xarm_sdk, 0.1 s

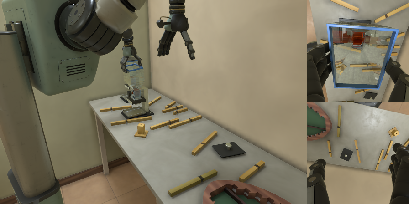R 452 -173 1302, 0 0 -100, 0 100 0, 126, tips 0 -75 145, 23 74 147, 0 74 147, -23 74 147. L 658 392 1125, 10 2 -99, 96 -26 9, 96, tips 0 60 145, 23 -53 146, 0 -53 146, -23 -53 146. Base. Camera -201 -725 1441, 63 68 -38, 72 -69 -4
right.set_servo_cartesian([452.3, -172.8, 1301.8, -179.9, -0.1, -180.0])
right.set_gripper_position(850)
right.move_thumb(0.0, -75.3, 145.1)
right.move_index(23.0, 73.6, 146.7)
right.move_middle(0.0, 73.6, 146.7)
right.move_ring(-23.0, 73.6, 146.7)
left.set_servo_cartesian([657.7, 391.9, 1125.1, 174.7, -2.4, 74.9])
left.set_gripper_position(645)
left.move_thumb(0.0, 60.3, 145.1)
left.move_index(23.0, -53.0, 146.5)
left.move_middle(0.0, -53.2, 146.5)
left.move_ring(-23.0, -52.9, 146.1)
base.move(0.0, 0.0, 0.0)

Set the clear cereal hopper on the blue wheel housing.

right.set_servo_cartesian([453.0, -173.4, 1301.4, -180.0, -0.1, -180.0])
left.set_servo_cartesian([664.1, 393.5, 1123.8, 176.3, -1.5, 74.9])
left.set_gripper_position(544)
left.move_thumb(0.0, 47.9, 146.3)
left.move_index(23.0, -45.8, 146.8)
left.move_middle(0.0, -47.0, 146.8)
left.move_ring(-23.0, -44.5, 146.4)
